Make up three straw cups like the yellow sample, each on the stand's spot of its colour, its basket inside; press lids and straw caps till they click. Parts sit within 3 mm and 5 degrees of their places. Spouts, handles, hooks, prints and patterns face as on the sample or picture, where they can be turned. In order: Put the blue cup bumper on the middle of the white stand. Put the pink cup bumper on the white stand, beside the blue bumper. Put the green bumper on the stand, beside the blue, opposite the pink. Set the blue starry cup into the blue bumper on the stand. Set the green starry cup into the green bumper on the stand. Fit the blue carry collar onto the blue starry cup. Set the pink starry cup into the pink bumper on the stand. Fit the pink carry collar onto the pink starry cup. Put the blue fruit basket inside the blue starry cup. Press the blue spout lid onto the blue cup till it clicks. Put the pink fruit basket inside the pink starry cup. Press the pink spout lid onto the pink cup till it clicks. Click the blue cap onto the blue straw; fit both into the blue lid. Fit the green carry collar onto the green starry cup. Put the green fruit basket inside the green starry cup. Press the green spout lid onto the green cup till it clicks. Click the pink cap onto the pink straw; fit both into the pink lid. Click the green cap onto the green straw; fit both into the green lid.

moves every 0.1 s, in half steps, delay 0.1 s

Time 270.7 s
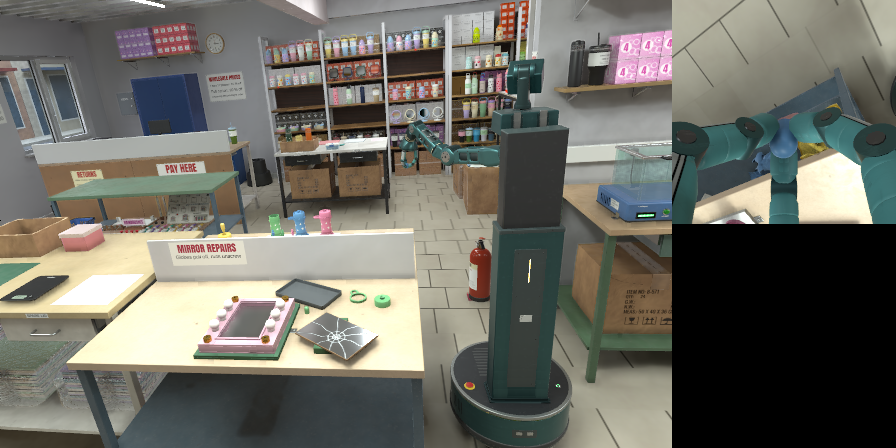C520 R586634824493598516532518407010t500487651i511506651m488507651e628610748

Rt499528481i459483461m542478455 B569500503
Rt499528481i459483461m542478455 B566500502
Rt499528481i459483461m542478455 B563500502
Rt499528482i459483461m542478456 B559500502
Rt499528482i459483461m542478456 B555500502
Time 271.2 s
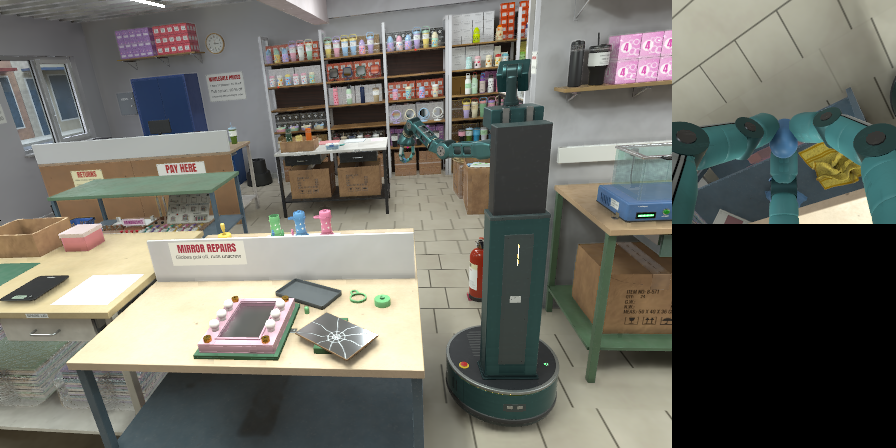C520 R588635859493598516532518407010t500487651i511506651m488507651e631610784

Rt499528482i459483461m542478455 B550500501
Rt499528482i459483461m542478455 B546500501
Rt499528481i459483461m542478455 B541500501
Rt499528481i459483461m542478455 B535500501
Rt499528481i459483461m542478455 B529500501
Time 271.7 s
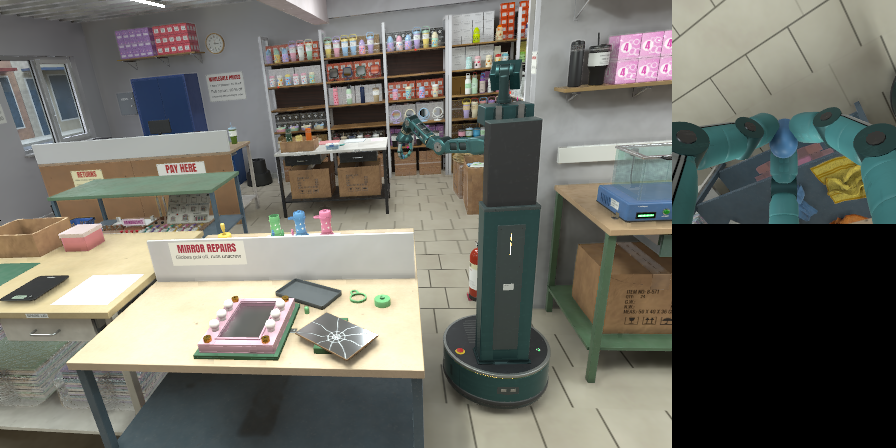C520 R590635885493598516533518407010t500487651i511506651m488507651e633610809

Rt499528482i459483461m542478456 B523500501
Rt499528482i459483461m542478456 B517500501
Rt499528482i459483461m542478455 B511500501
Rt499528482i459483461m542478455
Rt499528482i459483461m542478455
